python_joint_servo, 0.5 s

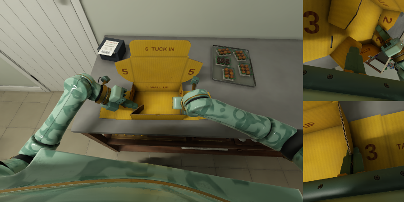R joints 49 31 -74 118 52 -105 101, 452 -90 18, 49 6 -87, 14 -99 0, 2. L joints 9 28 -13 124 96 -98 71, 381 114 66, 12 -73 -67, 9 -67 74, 0. Torso joints 277. Base. Head 8 61. Camera 155 9 534, 48 7 -87, 14 -99 0
right.servo_j([0.863, 0.546, -1.287, 2.054, 0.912, -1.826, 1.768])
right.gripper.move(0.002)
left.servo_j([0.160, 0.482, -0.231, 2.161, 1.673, -1.712, 1.242])
left.gripper.move(0.000)
torso.move(0.277)
base.move(0.000, 0.000, 0.000)
head.move(0.141, 1.061)

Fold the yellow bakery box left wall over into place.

right.servo_j([0.860, 0.546, -1.293, 2.040, 0.897, -1.806, 1.756])
right.gripper.move(0.000)
left.servo_j([0.157, 0.688, -0.011, 2.029, 2.013, -1.775, 1.087])
torso.move(0.276)
